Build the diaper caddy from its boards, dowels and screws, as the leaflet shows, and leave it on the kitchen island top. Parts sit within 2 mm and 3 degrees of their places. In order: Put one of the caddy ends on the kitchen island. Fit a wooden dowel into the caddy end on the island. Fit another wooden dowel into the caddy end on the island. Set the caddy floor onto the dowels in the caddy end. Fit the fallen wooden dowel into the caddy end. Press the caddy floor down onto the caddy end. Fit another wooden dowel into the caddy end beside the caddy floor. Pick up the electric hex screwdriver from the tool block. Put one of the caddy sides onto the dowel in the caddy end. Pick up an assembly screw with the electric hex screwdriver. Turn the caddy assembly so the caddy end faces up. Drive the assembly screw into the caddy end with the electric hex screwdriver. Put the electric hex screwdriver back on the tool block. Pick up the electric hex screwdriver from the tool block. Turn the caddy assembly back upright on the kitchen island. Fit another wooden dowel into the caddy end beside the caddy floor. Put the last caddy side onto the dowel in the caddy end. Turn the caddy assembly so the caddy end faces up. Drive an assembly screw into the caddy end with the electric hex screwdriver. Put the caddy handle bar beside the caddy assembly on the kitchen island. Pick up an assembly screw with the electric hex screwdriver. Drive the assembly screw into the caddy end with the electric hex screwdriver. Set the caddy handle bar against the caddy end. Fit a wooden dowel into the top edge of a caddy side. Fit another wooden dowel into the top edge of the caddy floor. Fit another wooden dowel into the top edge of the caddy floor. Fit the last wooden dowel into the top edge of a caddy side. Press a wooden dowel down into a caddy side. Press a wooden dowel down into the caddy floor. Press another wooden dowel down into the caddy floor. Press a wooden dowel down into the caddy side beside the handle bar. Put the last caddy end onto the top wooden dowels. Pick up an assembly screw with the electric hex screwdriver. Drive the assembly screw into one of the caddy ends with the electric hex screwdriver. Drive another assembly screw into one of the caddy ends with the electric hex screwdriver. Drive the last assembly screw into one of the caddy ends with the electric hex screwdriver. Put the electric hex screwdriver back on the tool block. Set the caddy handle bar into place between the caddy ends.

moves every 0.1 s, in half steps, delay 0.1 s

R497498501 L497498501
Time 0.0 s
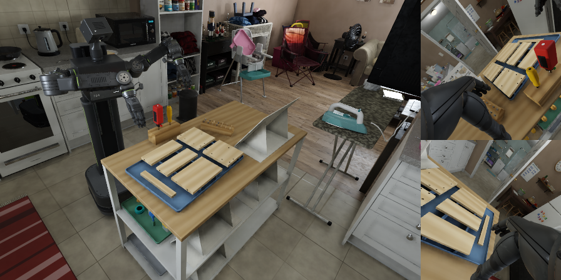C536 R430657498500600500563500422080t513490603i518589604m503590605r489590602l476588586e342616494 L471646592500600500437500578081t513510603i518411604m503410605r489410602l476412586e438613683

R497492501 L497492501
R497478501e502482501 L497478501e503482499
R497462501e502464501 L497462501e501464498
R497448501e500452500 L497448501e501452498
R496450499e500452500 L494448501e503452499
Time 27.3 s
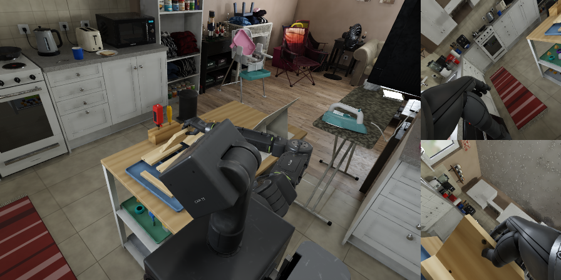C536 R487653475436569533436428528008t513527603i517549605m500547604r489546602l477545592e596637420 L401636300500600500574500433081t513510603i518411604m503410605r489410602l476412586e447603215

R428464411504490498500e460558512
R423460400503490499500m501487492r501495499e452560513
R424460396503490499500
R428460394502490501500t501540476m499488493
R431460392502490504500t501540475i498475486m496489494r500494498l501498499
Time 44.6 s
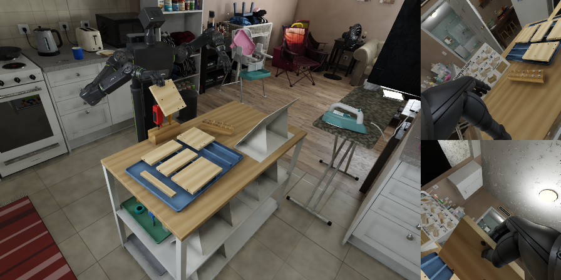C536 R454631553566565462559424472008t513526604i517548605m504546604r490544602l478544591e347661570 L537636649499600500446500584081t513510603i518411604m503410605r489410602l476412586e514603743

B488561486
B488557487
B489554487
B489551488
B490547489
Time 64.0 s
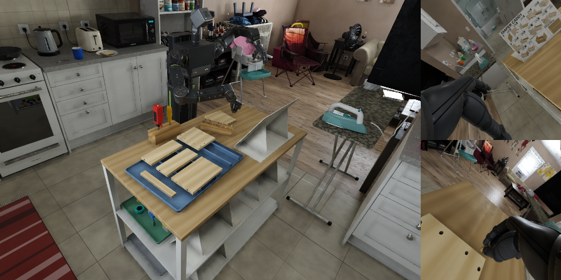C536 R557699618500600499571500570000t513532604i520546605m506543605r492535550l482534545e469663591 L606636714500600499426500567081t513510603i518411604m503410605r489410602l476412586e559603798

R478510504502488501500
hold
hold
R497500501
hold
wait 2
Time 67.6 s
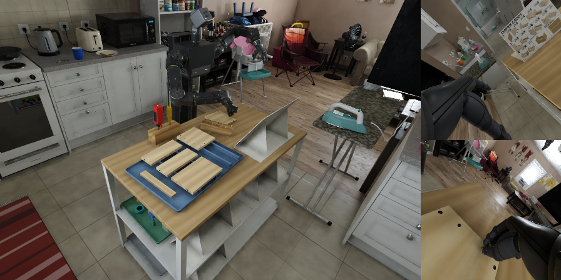C536 R554707619505600501567496574000t513532605i520545605m505542604r492535550l482534545e465667592 L606636714500600499426500567081t513510603i518411604m503410605r489410602l476412586e559603798

hold
R497498501
Rt500506498m499500500
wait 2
Rt500506498i499498499m500499499
Rt500503499i499500500m500501500r500500501
Rt500496500i500506501m501508501l500500501
Rt500490500i501510500m501513501r500498503l501498503
Rt500489500i500510500m501513501r500498504
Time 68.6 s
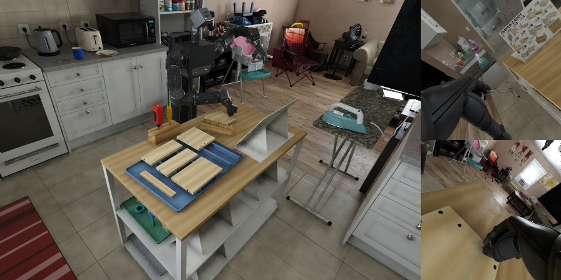C536 R554706619505600501567496574007t513530604i520550606m505549605r492535551l482534546e464667592 L606636714500600499426500567081t513510603i518411604m503410605r489410602l476412586e559603798

Rl501499503
Rt500496500i500503500
R498500499t500499500r500500501
R498498499r500500501l500500501
R498480499
R497458498
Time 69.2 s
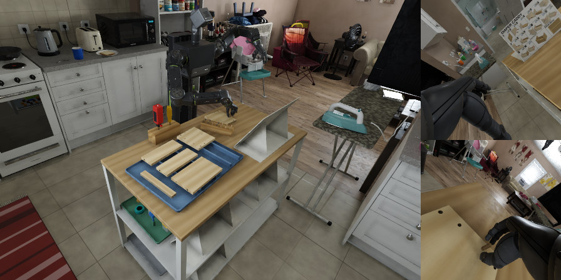C536 R554706619505600502567496574022t513522605i520557605m506557605r492533555l482533549e465666592 L606636714500600499426500567081t513510603i518411604m503410605r489410602l476412586e559603798

R488440475501498503500
R478436444499496504500e490458476
R469442408e480442469
R463452389498498506500e475430466
R458468378498500506500e471426468
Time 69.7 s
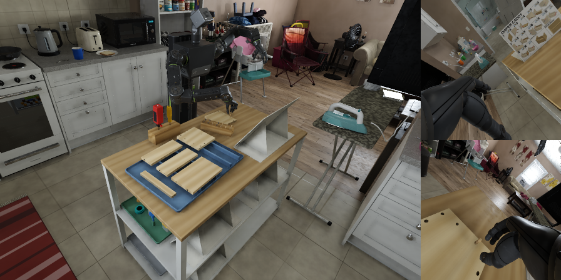C536 R551695609503600501566497575022t513522605i520557605m506557605r492533555l482533550e462657587 L606636714500600499426500567081t513510603i518411604m503410605r489410602l476412586e559603798

R454480376498500506500e475430473
R456492387e476446481
R461502405499502502500e484466489
R468504430e486486495
R478500451
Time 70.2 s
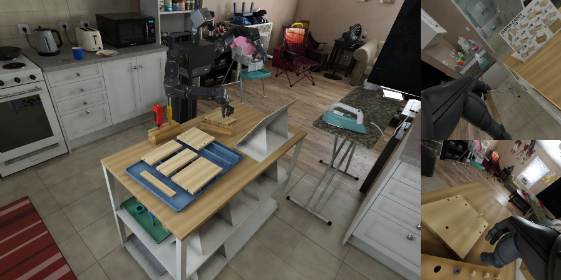C536 R542692585500600501566499575022t513522605i520557605m506557605r492533555l482533550e457647583 L606636713500600499426500567081t513510603i518411604m503410605r489410602l476412586e559603798

R485498473498502499500
hold
hold
hold
hold
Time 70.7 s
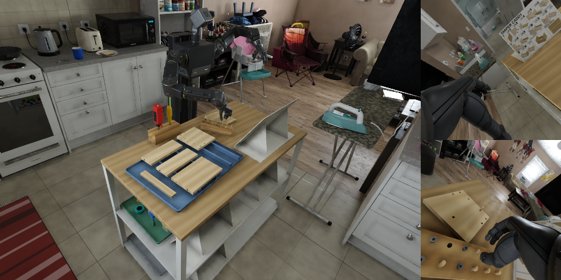C536 R540692580500600500567500574022t513522605i520557605m506557605r492533555l482533550e455646583 L606636713500600499426500567081t513510603i518411604m503410605r489410602l476412586e559603798

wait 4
R498506499
R498516499
R499528502499500502500
R499534502
R499534502
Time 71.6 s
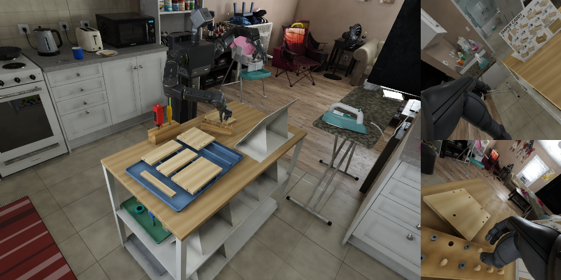C536 R540696580500600500567500574022t513522605i520557605m506557605r492533555l482533550e456648583 L606636713500600499426500567081t513510603i518411604m503410605r489410602l476412586e559603798

R497528501500502500500
R496522502
R497514501
hold
hold
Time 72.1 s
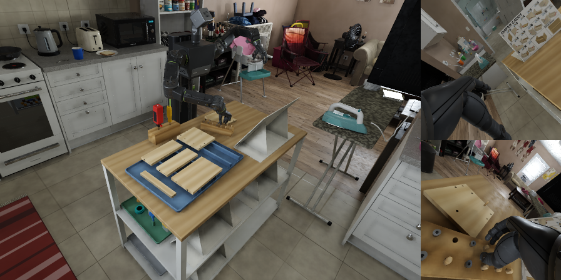C536 R539701580500600500568500574022t513522605i520557605m506557605r492533555l482533550e456650584 L606636713500600499426500567081t513510603i518411604m503410605r489410602l476412586e559603798

R499500502
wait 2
Rt500505500i500495500m500495500
hold
Rt500505500i500495500m500495500
Rt500505500i500495500m500494500
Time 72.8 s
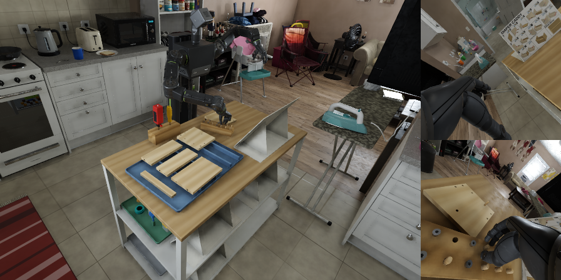C536 R540701580500600500567500574014t513526605i520552605m506552605r492533555l482533550e456650584 L606636713500600499426500567081t513510603i518411604m503410605r489410602l476412586e559603798

Rt500505500i500495500m500495500
Rt500505500i500495500m500494500
Rt500505500i500495500m500494500
Rt500505500i500495500m500494500
Rt500503500m500497500
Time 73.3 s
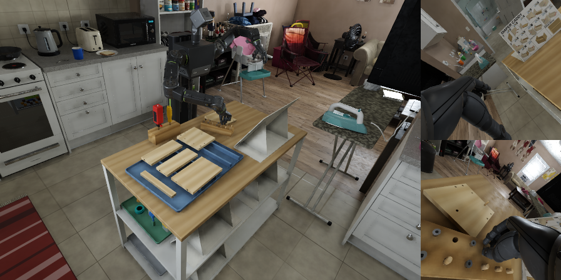C536 R540701580500600500567500574001t513531605i521546606m506544606r492533555l482533550e456650584 L606636713500600499426500567081t513510603i518411604m503410605r489410602l476412586e559603798

Rt500506498i499498499m500499499
Rt500507497i499498498m499499498r500500498l500500498
Rt501510497i499496498m499496498
R497498501i499495499r500500497
R499494502t501508498l501500498
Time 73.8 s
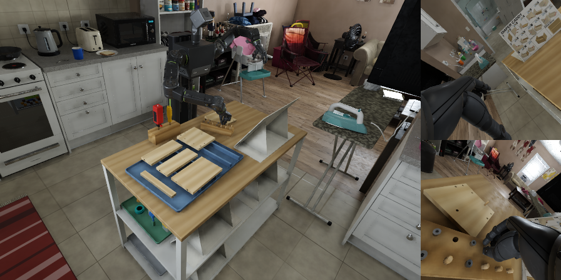C536 R539701580500600500568500574000t512533605i521545605m505542605r492533553l482533548e456650584 L606636713500600499426500567081t513510603i518411604m503410605r489410602l476412586e559603798

R499490502
R499484502r500501498
R499478502
R499474502t501506498l500501499
R497474501
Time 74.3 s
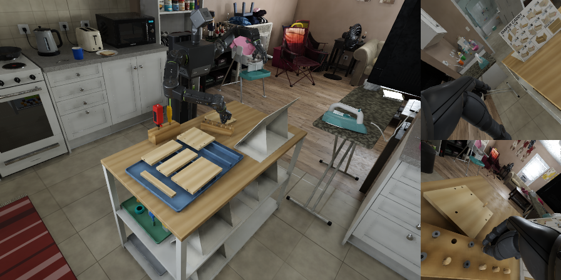C536 R540698580500600500567500574000t512535604i521545606m505541604r492534551l483533546e456649583 L606636713500600499426500567081t513510603i518411604m503410605r489410602l476412586e559603798

R497474501
R497478501
hold
hold
hold
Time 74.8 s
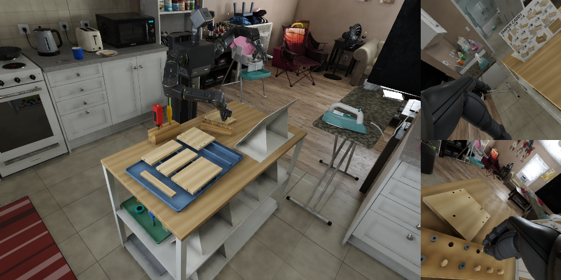C536 R539694580500600500567500574000t512535604i521545606m505541604r492534551l482534546e456648583 L606636713500600499426500567081t513510603i518411604m503410605r489410602l476412586e559603798

hold
R502480508500496500500
R504466522498492499500e503474495
R510472556498484496500e506474495
R512494588498474496500e511486498
R513516611499468497500
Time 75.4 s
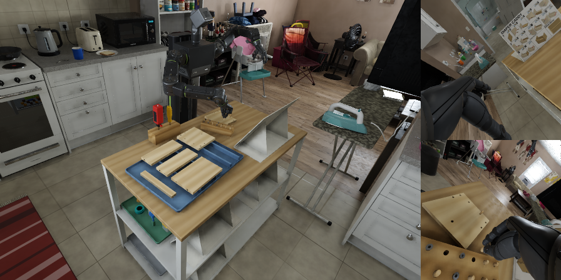C536 R541691587501600499561501579000t512535604i521545606m505541604r492534551l482534546e456644582 L606636713500600499426500567081t513510603i518411604m503410605r489410602l476412586e559603798

R510522619500466500500
R507526619501466503500
R506524621502464504500t501505498
R505526623502464504500r499501499
R503526619502466501500e549518514
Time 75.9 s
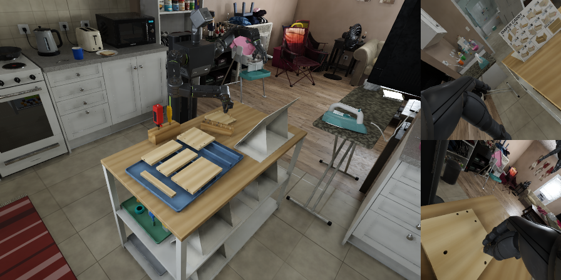C536 R544696613500600499539501592000t513535604i521545606m505541604r492534550l482534546e464648584 L606636713500600499426500567081t513510603i518411604m503410605r489410602l476412586e559603798

R498524605500470500500
R492522585501476498500
R490516561503482499500
R489510541503488499500
R491506523l500501499
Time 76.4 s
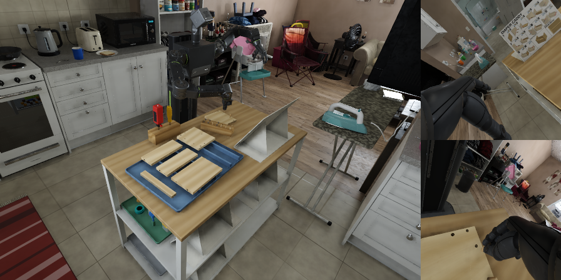C536 R543700631500600499522501597000t513535604i521545606m505541604r491535550l482534546e470652586 L606636714500600499426500567081t513510603i518411604m503410605r489410602l476412586e559603798

hold
hold
hold
hold
hold
R498498499
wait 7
R497506501497500508500
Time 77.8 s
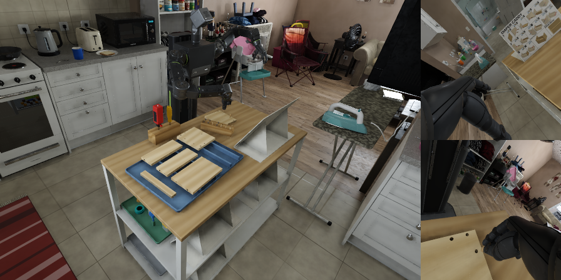C536 R543701632500600500521500598000t513535604i521545606m505541604r491535550l482535545e470652586 L606636714500600499426500567081t513510603i518411604m503410605r489410602l476412586e559603798

R497512501496500517500e527488504
R497514501495500518500e532480503
R497512501495500514500e528480502
R497506501497500508500e516486501
hold
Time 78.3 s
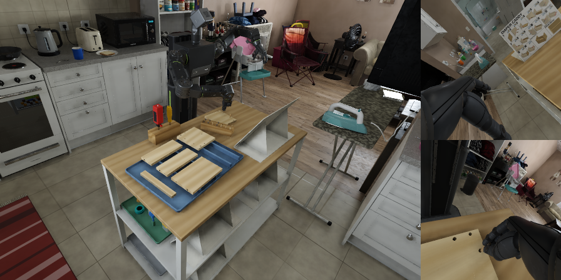C536 R542703632490599497521505598000t513535604i521545606m505541604r491535550l482535545e475649587 L606636714500600499426500567081t513510603i518411604m503410605r489410602l476412586e559603798

hold
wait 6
R497502501
R499506502
R499506502
R499506502
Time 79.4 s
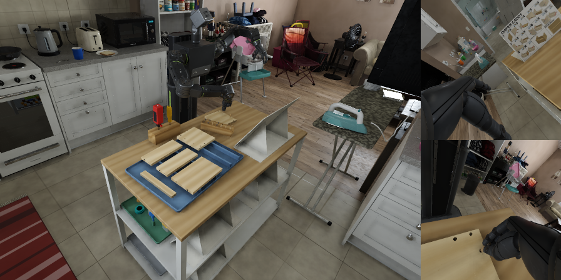C536 R542704632489599497521506598000t513535604i521545606m505541604r491535550l482535545e475649587 L606636714500600499426500567081t513510603i518411604m503410605r489410602l476412586e559603798

R497504501
R497504501
R497504501
R497504501
hold
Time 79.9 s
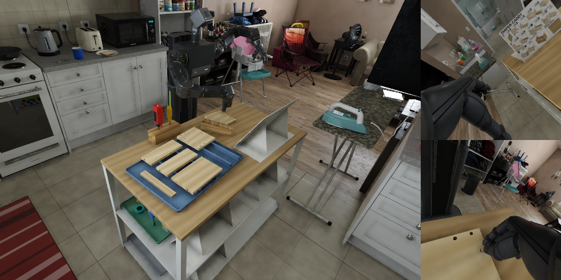C536 R542705632489599497521506598000t513535604i521545606m505541604r491535550l482535545e475650587 L606636714500600499426500567081t513510603i518411604m503410605r489410602l476412586e559603798

hold
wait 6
R498502499
R498506499
R497508501
R497508501
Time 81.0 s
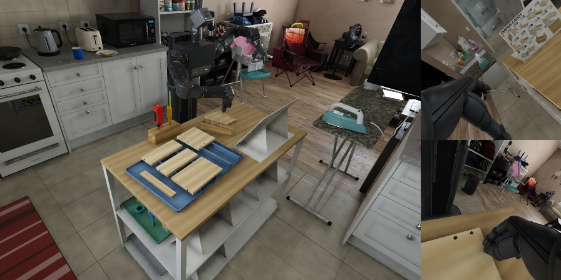C536 R542706632489599497521506598000t513535604i521545606m505541604r491535550l482535545e476650588 L606636714500600499426500567081t513510603i518411604m503410605r489410602l476412586e559603798

R497506501
hold
Rt500504499
Ri499497499l500499501
Rr500500501
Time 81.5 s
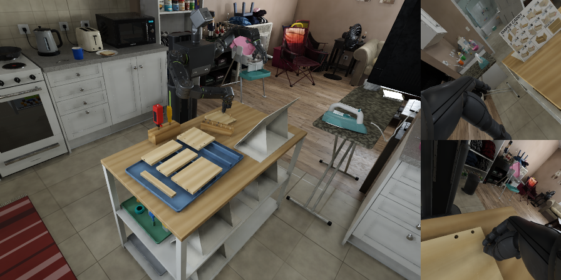C536 R542707632490599497521506598000t513535604i520544606m505541604r491535550l482535545e475651588 L606636714500600499426500567081t513510603i518411604m503410605r489410602l476412586e559603798

hold
Rt500500499i499501499m501503500r500500502l501500501
Rt500493500i501507500m501511501
Rt500488500i500512500m501515501l500500501
Rt500488501i500511500m500515502r500500502l500500501
Ri499509499m500513501l500500501
